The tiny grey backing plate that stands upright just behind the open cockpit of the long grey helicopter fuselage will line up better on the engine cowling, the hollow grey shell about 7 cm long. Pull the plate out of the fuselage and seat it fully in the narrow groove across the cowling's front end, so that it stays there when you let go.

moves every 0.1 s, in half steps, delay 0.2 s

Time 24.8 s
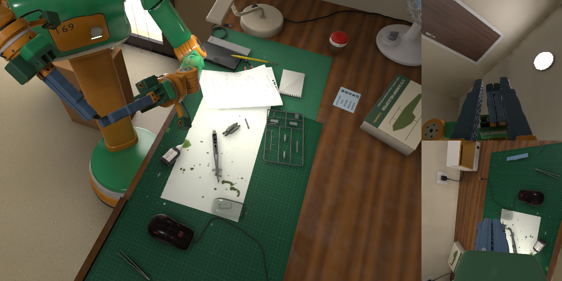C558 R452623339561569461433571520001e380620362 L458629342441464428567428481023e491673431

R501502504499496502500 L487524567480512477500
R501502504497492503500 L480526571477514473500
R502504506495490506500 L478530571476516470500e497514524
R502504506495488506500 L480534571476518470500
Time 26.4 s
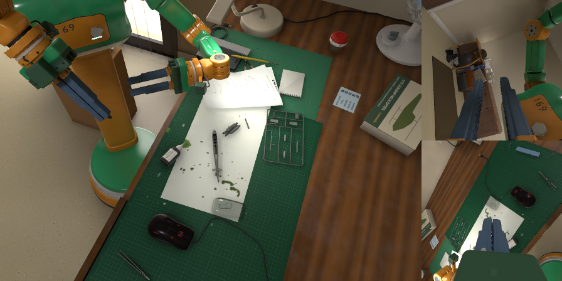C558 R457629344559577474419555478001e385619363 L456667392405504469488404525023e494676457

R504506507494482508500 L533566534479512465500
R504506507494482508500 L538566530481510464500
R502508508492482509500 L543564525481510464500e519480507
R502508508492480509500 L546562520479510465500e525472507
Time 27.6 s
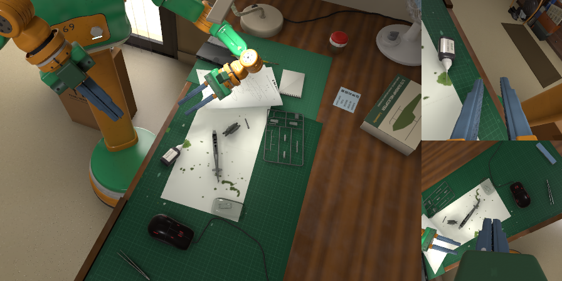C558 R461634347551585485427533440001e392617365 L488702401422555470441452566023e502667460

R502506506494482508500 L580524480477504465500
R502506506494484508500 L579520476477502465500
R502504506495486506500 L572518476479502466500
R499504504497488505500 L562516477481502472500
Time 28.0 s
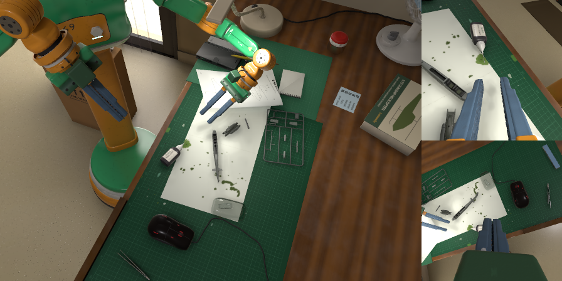C558 R462635348547587487435524428001e395615367 L506709397437567461435482574023e505663454

R497504505497492503500 L545516482486502481500
R497502503497494503500 L526514488492500488500
L511510495
R497500503
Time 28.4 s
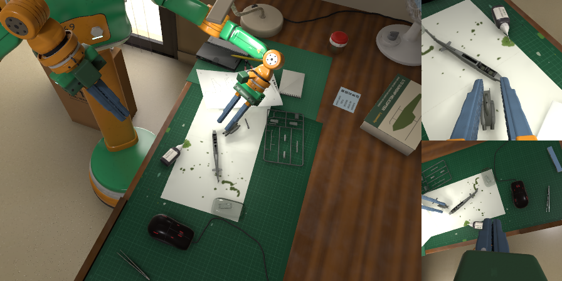C558 R463636349545589488439521423001e396615367 L517712393446571455435499576023e507661448

hold
L496500501
hold
L496498501499500498500
hold
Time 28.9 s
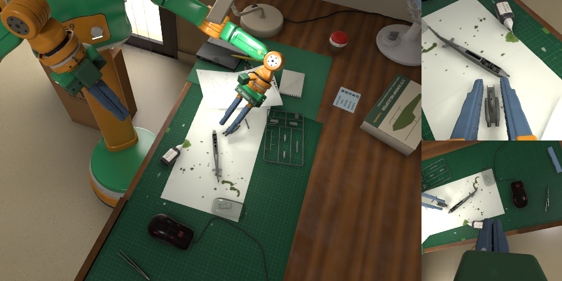C558 R463636349545589488440520423001e397615367 L517713393447571455435499576023e507661447

R496500501 L496498501
hold
hold
R494500502 L496502499
L498508499
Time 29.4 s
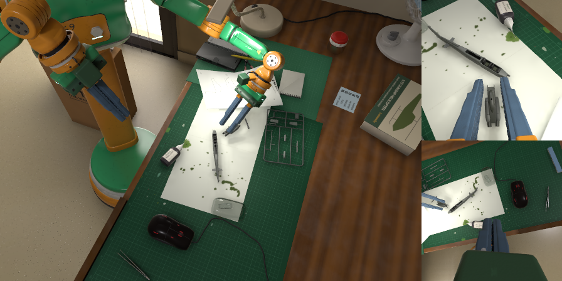C558 R463636349545589488440520423001e397615367 L517713393447572454435500576023e507661448

R496500501 L497514497
L498518499
L498520499
L498518501
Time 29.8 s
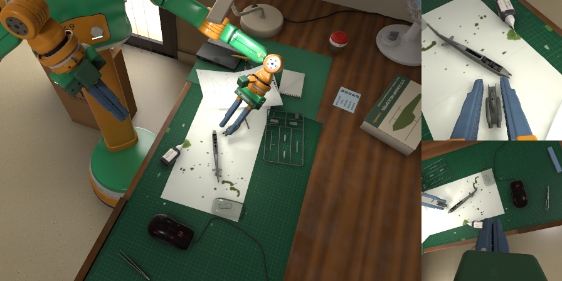C558 R463636349545589488440520423001e396615367 L518716392447571454435500576023e506661445

L496514501
L496508501
hold
L497500503
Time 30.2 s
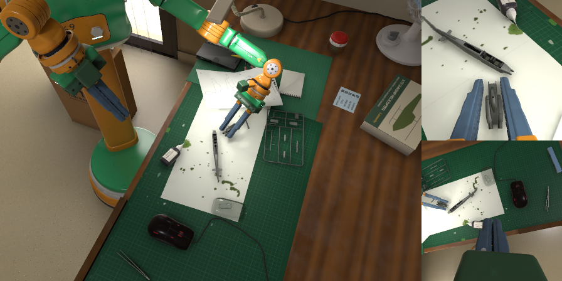C558 R463636349545589488440520423001e396615367 L518719392447571454435500576023e506661442

hold
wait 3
L494496500
hold
hold
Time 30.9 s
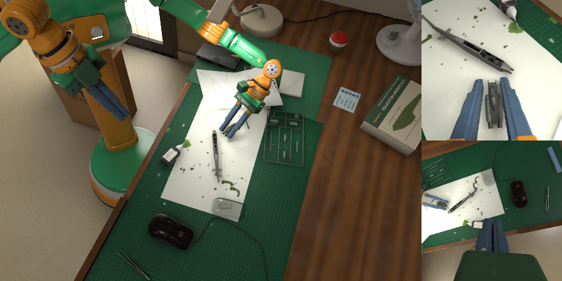C558 R463636349545589488440520423001e396615367 L518720392447572454435500576023e506661442

hold
L494498502500498500497
L494498502500498500497
L497498503500500500497
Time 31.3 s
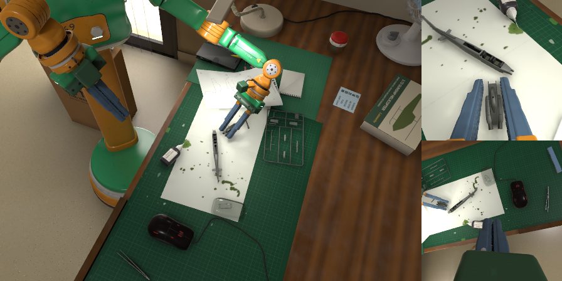C558 R463636349545589488440520423001e396615367 L517719392447572454434500575021e506662443

hold
L494498502500500500497
hold
L496498501500500500497
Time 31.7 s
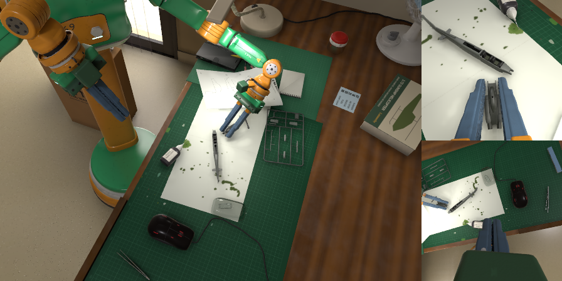C558 R463636349545589488440520423001e396615367 L517719392447571454434500575015e506662443

hold
L496498501499500498497
hold
L496498501500500500500
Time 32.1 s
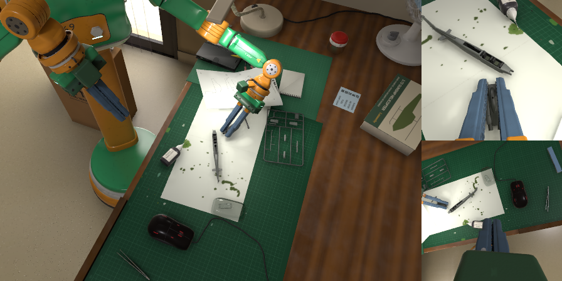C558 R463636349545589488440520423001e396615367 L517719392447572454434500575012e506662443

hold
hold
hold
L497488503
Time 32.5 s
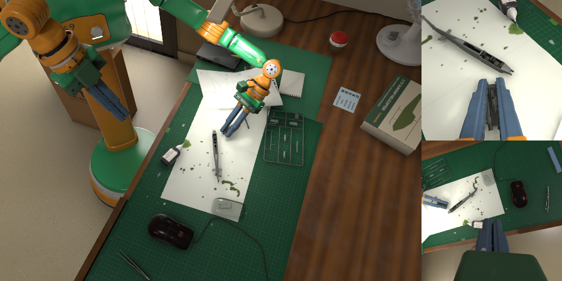C558 R463636349545589488440520423001e396615367 L517719392447571454434500575012e506661443

L494474502
L485460498501498504500
R494500502 L471452494503496510500
L452450487507492517500
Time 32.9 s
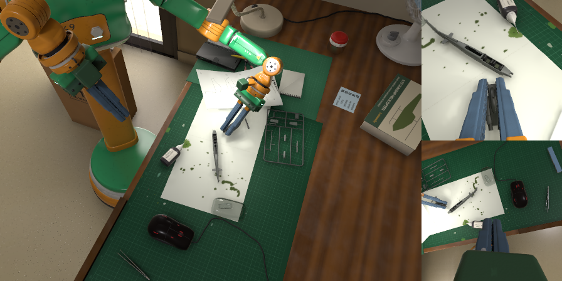C558 R463636349545589488440520423001e396615367 L517715391447571454434499575012e506662447

R494500502 L434452482511488522500
R494498502 L420456478512486528500e486522515
R494498502499500498500 L414462478514484533500
R494498502 L413462476515484535500
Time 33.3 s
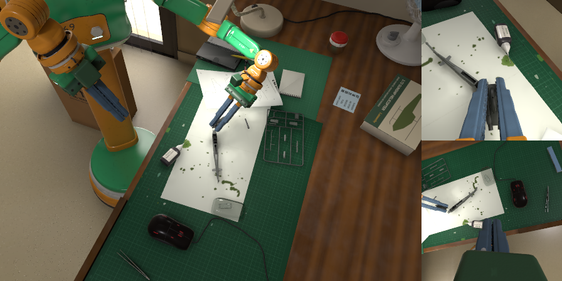C558 R462636349545589488440520423001e396615367 L507706388442568455430487570012e506663451

R494500500 L415462475515484535500
L422462476515486535500
R494500502 L424462475517486535500
R494498502 L426462476519486534500
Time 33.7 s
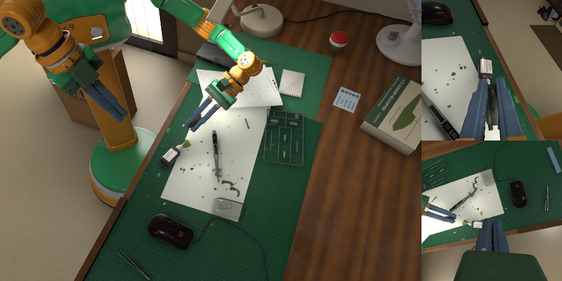C558 R461636349545588488440521423001e395615367 L488698383431557455429459557012e502668453

R494498502 L429462478519486534500
R494498502 L432462476517486535500
R494500502 L435462478517488535500
R494500502 L439462479519488534500
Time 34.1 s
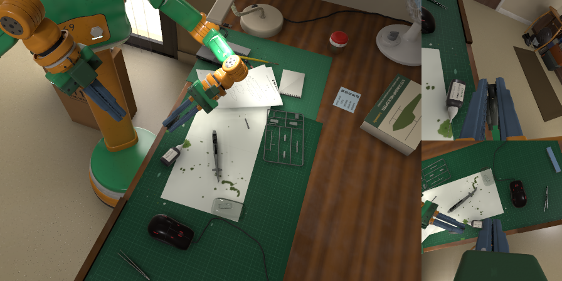C558 R461636349545588488440521423001e395615367 L473690378423546455436436543012e499671451

R494500500 L443464477519488534500e480518481
R494498500 L446464479519490534500e477518480
R492498502501500498500 L448464480519490534500
L452464481521490534500
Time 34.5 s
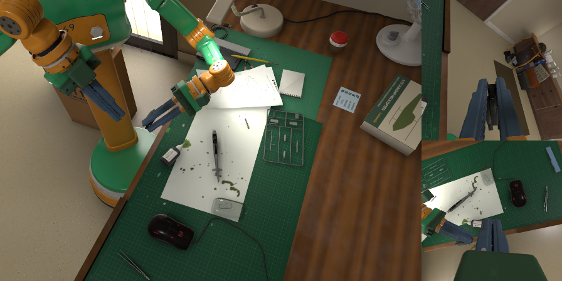C558 R460636348545588488440521423001e395615367 L461683373417533455451417528012e495675448

R494500502 L454464480521490534500
R494498500 L461464480521492534500
L463466482521492534500
R494498502 L466466483521492534500
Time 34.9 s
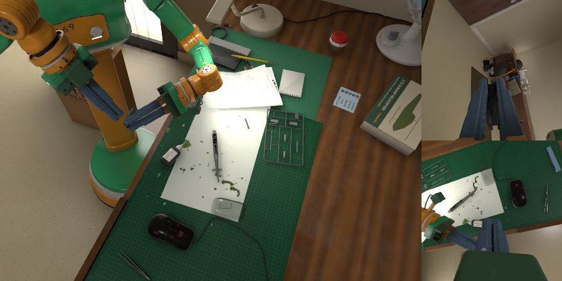C558 R460635348546588489440522423001e394615366 L452675369414520454472405512012e492677445

L470466484520492532500
R494500502 L473468485520494532500
R494500502 L476468484521494534500
R494498500 L481470485521496534500
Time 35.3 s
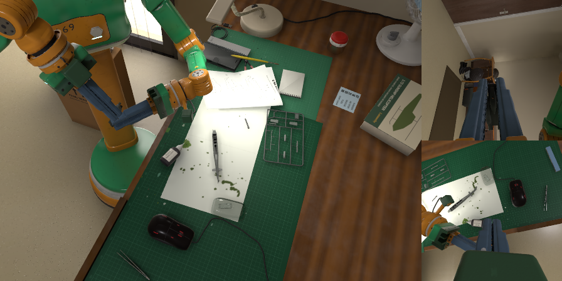C558 R459635348546588489440522423001e393615366 L446668365413507451495400496012e489679443

R494498500499500498500 L483472486521496534500
L486472488521496534500
R494500502 L490474486521496534500
R495498504 L494474487521498534500
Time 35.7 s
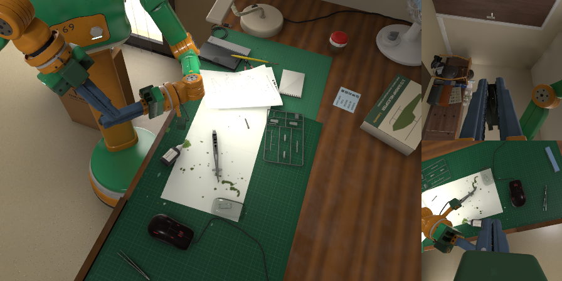C558 R458635348547588488440522423001e392616365 L442662362414493449520404480012e485681441

R495498504 L497476489521500534500
L499478490520500532500
R494500502 L502480491520498532500
L506480492519498534500e479510498
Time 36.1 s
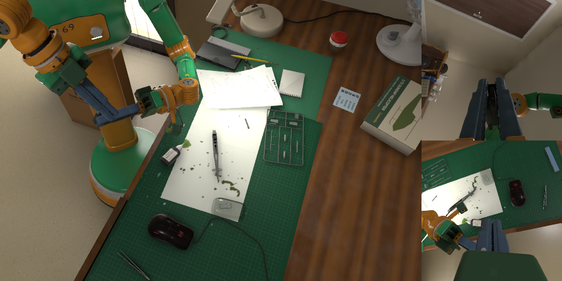C558 R458635348547588488440522423001e392616365 L442657359418480447542416466012e483682440

R494498502 L510480491519500534500
L512482492519502534500
R494498502 L515486493519502534500
R494500502 L519486494519502534500
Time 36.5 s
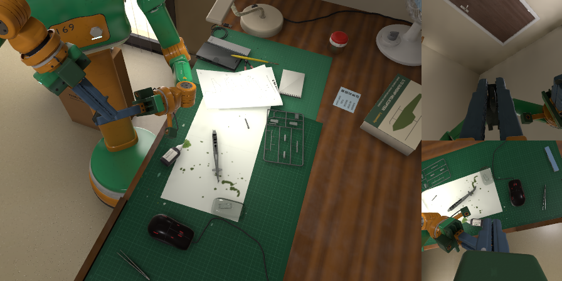C558 R457635348547588488440522423001e391616365 L444653357423470444559432457012e480683440

R494500502499500498500 L523486493519502534500
R496500501 L525490494517504535500
R496498501 L528492496517504535500
L530494497517504535500
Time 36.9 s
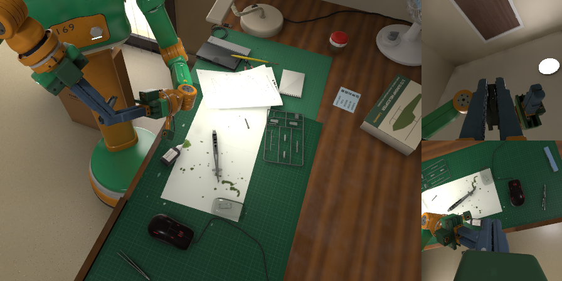C558 R456634348548587488440522423001e391616365 L448651355431459440572455447012e478684441

R497500503e494494500 L530494497517504535500
R497500503 L530492497514504533500
R494498502 L529486498513504529500
L520480496509502522500
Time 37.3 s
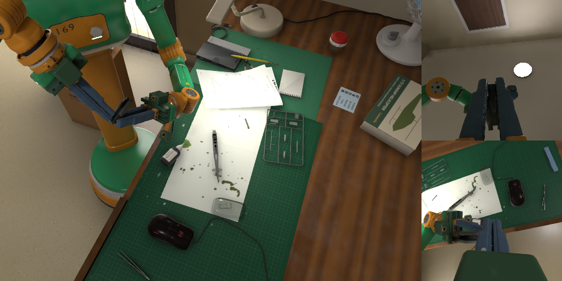C558 R456634348547587488440522423001e389615365 L456649354442449437578485440012e476684441

L511474497506502513500
R498500501 L503474497502500508500
L498478499
L496486501
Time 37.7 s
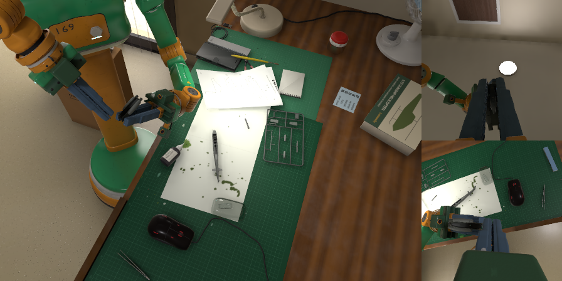C558 R456634348548587488440522423001e389615365 L459644353447446435578497438012e477684441

R497500503
hold
hold
hold
hold
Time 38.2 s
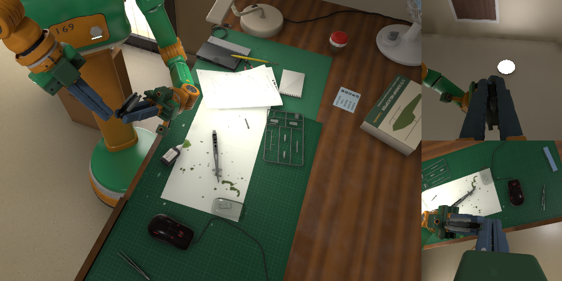C558 R456634348547587488440522423001e389615365 L459643353447446435579497438012e477684441

hold
L501500502
R499500502
hold
L498500501
hold
R499500504
R502502506 L499500502
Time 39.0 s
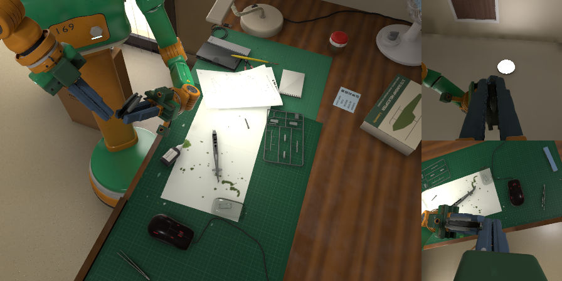C558 R456634348547587488440522423001e389615365 L459643353447446435579497438012e477684441

R505506511499500498500
R508510514
R507508515501500498500
R506506513
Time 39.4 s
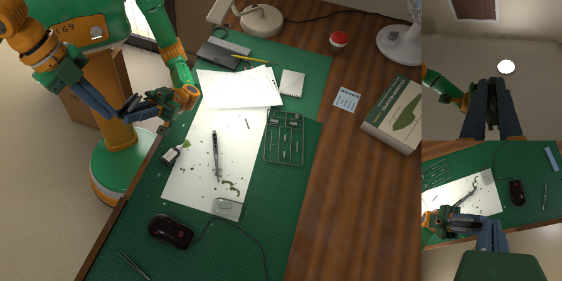C558 R457635349548587488440522423001e389616364 L459643353447446435579497438012e477684441

R503504510
hold
hold
hold
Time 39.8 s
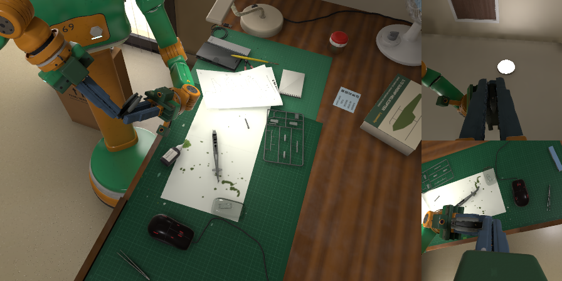C558 R458636351549587489441523423001e389617364 L459643353447446435579497438012e477684441

R499500504
R502500506500498500500
R502502508
R502502508
R502502506
R499504504
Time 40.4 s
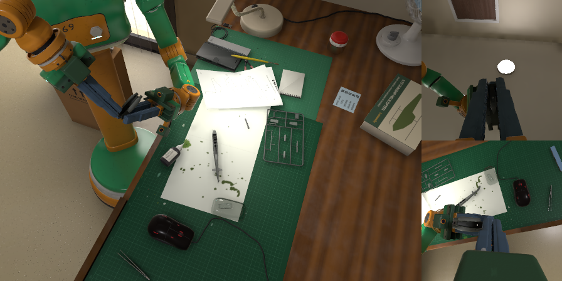C558 R459637352549587489441523423001e390617364 L459643353447446435579497438012e477684441

hold
R497502503
R497500505
R499500504
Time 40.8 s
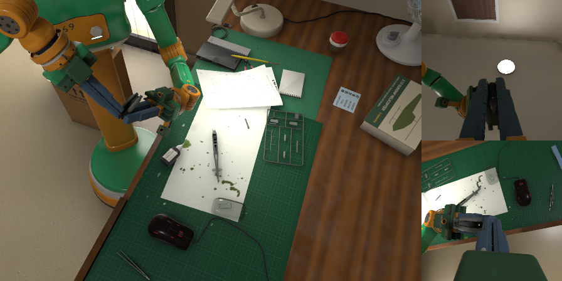C558 R459637352549587489441523423001e390617364 L459643353447446435579497438012e477684441

R499500504
R499500504
R499502504
R501502502
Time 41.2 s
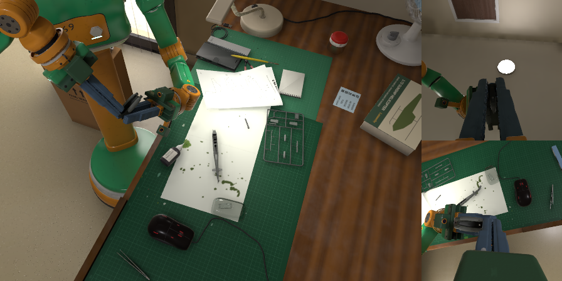C558 R459637353549587489441523423001e390617364 L459643353447446435579497438012e477684441

R501502502
R500502500
R498504501
hold
